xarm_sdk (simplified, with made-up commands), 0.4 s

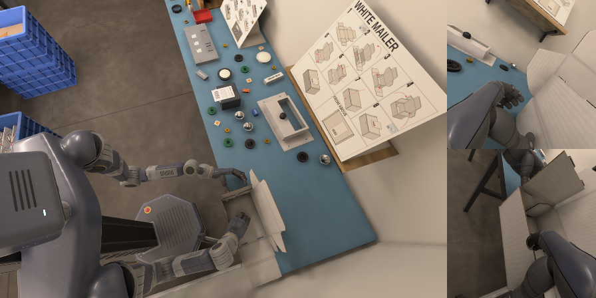R 442 -200 819, 11 -16 -98, 71 71 -3, 96, tips 15 -13 123, 20 98 126, 4 107 125, -13 107 122, -28 104 102. L 524 -42 864, 28 -92 -29, -96 -25 -11, 60, tips 14 -10 121, 21 -85 125, 4 -85 125, -13 -86 122, -28 -88 109. Base. Camera 399 -208 1824, 13 36 -93, 91 -40 -2
right.set_servo_cartesian([442.1, -200.4, 819.1, -178.1, 10.9, 135.4])
right.set_gripper_position(850)
right.move_thumb(15.3, -12.5, 122.7)
right.move_index(20.2, 97.7, 125.8)
right.move_middle(4.0, 106.9, 124.7)
right.move_ring(-12.5, 106.7, 121.6)
right.move_little(-28.0, 104.4, 102.2)
left.set_servo_cartesian([523.6, -42.3, 864.1, -158.3, -72.0, -96.0])
left.set_gripper_position(534)
left.move_thumb(13.9, -9.7, 121.5)
left.move_index(21.1, -85.0, 125.3)
left.move_middle(4.0, -85.1, 125.3)
left.move_ring(-12.5, -86.0, 122.0)
left.move_little(-27.8, -87.8, 109.3)
base.move(0.0, 0.0, 0.0)

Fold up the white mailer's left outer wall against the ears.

right.set_servo_cartesian([438.4, -199.5, 806.8, -174.8, 10.1, 136.7])
right.set_gripper_position(845)
right.move_thumb(15.1, -12.5, 123.5)
right.move_index(26.1, 91.3, 128.0)
right.move_middle(4.0, 106.7, 124.8)
right.move_ring(-12.6, 106.7, 121.6)
right.move_little(-28.2, 104.3, 102.2)
left.set_servo_cartesian([517.2, -50.3, 867.0, -142.4, -68.4, -112.7])
left.set_gripper_position(218)
left.move_thumb(16.2, -36.9, 121.0)
left.move_index(21.1, -68.2, 124.3)
left.move_middle(4.0, -76.3, 124.2)
left.move_ring(-12.5, -85.8, 122.0)
left.move_little(-28.0, -87.3, 109.6)
base.move(-0.2, -0.1, 0.0)
